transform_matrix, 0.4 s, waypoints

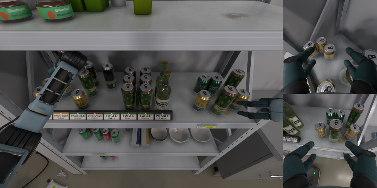R 416 -403 208, 70 9 -71, 14 -99 0, 75, tips 19 -46 131, 19 46 131, -19 46 131, -19 -45 131. L 638 386 205, 47 67 -57, 82 -57 0, 77, tips 19 47 131, 19 -46 131, -19 -46 131, -19 46 131. Base. Head 0 45. Camera 135 -1 556, 70 0 -71, 0 -100 0
right matrix: 0.700 0.136 0.702 0.416 0.099 -0.991 0.093 -0.403 0.708 0.004 -0.706 0.208; gripper: 0.075; thumb: 0.019 -0.046 0.131; index: 0.019 0.046 0.131; middle: -0.019 0.046 0.131; ring: -0.019 -0.045 0.131
left matrix: 0.325 0.821 0.469 0.638 0.471 -0.571 0.673 0.386 0.820 0.002 -0.572 0.205; gripper: 0.077; thumb: 0.019 0.047 0.131; index: 0.019 -0.046 0.131; middle: -0.019 -0.046 0.131; ring: -0.019 0.046 0.131
base: 0.000 0.000 0.000
head: -0.001 0.786

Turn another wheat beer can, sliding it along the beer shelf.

right matrix: 0.699 0.144 0.701 0.416 0.103 -0.990 0.101 -0.403 0.708 0.001 -0.706 0.207; index: 0.019 0.045 0.131; middle: -0.019 0.047 0.131
left matrix: 0.240 0.903 0.356 0.658 0.508 -0.429 0.747 0.400 0.827 0.002 -0.562 0.205; index: 0.019 -0.047 0.131; middle: -0.019 -0.047 0.131
head: 0.001 0.786
